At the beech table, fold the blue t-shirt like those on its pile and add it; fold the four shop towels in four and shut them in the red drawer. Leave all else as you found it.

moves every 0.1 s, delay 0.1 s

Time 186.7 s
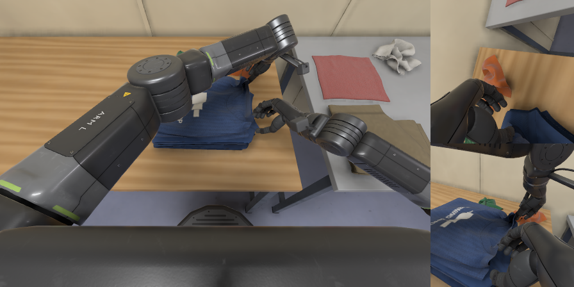C562 R533615329446584511489480597037t515521624i521573625m504573625r487573622l472575609e623590253 L532617379463593503456485412038t515479624i521427625m504426625r487426622l473424610e474563311 E500560

R511487499500500486500 L497487499500500490500e477494509
R509486500500500486500 L496485498500500491500e479493508
R508484500500500487500 L496482497500500491500e479489508
R508483501500499488500 L496480497500500491500e479487507
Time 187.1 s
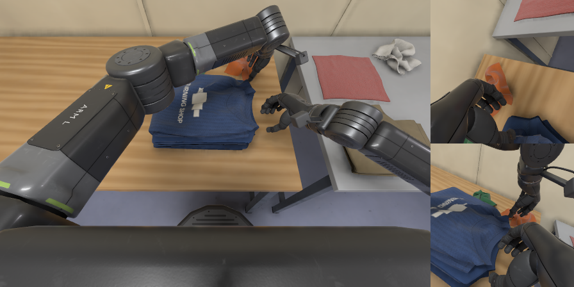C562 R539611329463592511486482597043t515518624i521576625m504576625r487576622l472579609e625586257 L533612379477597503454492412043t515483624i521424625m504424625r487424622l473422610e465561315 E500560

R506483501500499489500 L496482496500500492500e481491505
R505483502500500489500 L495482496500500493500
R503486502500500491500 L495485496500500494500
R502489501500500493500 L495487497500500496500
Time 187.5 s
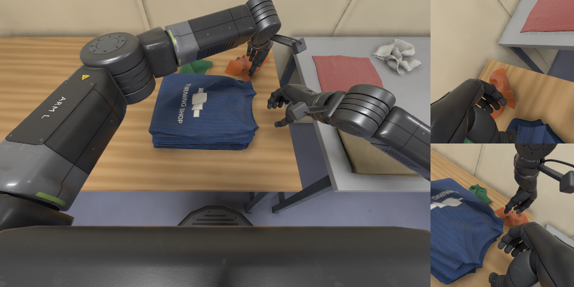C562 R542605330478597511483485597043t515518624i521576625m504576625r487576622l472579609e624583264 L532606378488599503453497412043t515483624i521424625m504424625r487424622l473422610e456557317 E500560

R500492501500500496500 L497491497500500497500
R500494500500500498500 L498493498e496493501
Le499493501
hold
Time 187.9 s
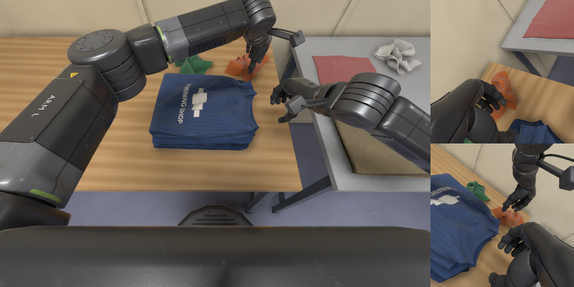C562 R543602330484598511482486597043t515518624i521576625m504576625r487576622l472579609e623583268 L531602377492600503453499412043t515483624i521424625m504424625r487424622l473422610e452556318 E500560

hold
hold
hold
R499499501501499499500i500501500r500501500 L496498498i500499500m500499500r500499500l500499500
R500499504501498499500t500499500m500501500 L492497498499501499500t500501500i500498500m500498500r500498500l500498500
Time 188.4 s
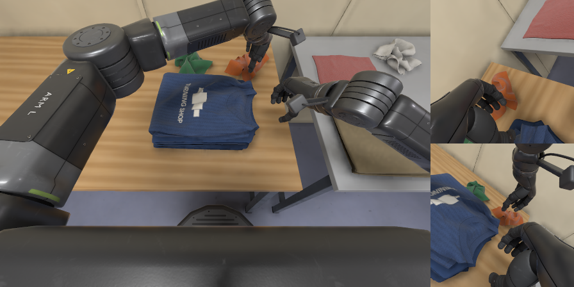C562 R544602330484598511482486597043t515518624i521576625m504576625r487576622l472579609e623583268 L531601377492600503453499412043t515483624i521424625m504424625r487424622l473422610e452554318 E500560

R503499509501496498500 L486494497499502499500
R505498514501494497500t500499500i500501500r500501500l500501500 L479492497499503499500t500503500i500498500m500498500r500498500l500497499
R507499519502492495500 L472490496499504498500i500498500
R508499524503490494500t500499500i500501500m500501500r500501500l501502500 L465489495499505498500i500498500m500498500r500498500l500498500
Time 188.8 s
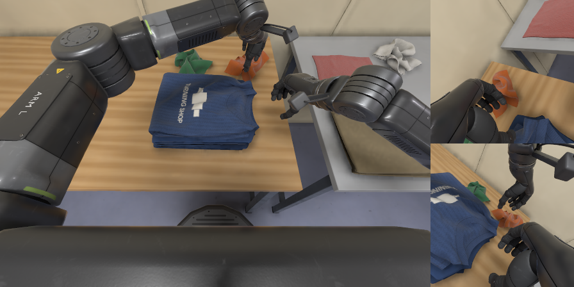C562 R545602334486598511477486596045t515517624i521577625m504577625r487577622l472579609e623582268 L526600376493600502451499413046t515484624i521422625m504422625r487422622l473420610e446554318 E500560

R508499528503488494500 L459488494499506498500t500503500i500497500m500497500r500497500l500498500
R508500531503487493500t500498500i500502500m500502500r500502500 L455488493499507497500l500498500e452496494
R507501533504486493500 L453489493498507497500t500504500i500497500m500497500r500496500l500497500e452498491
R504501534504486493500l500501500 L452491493498507497500t501502500r500498500e454500488
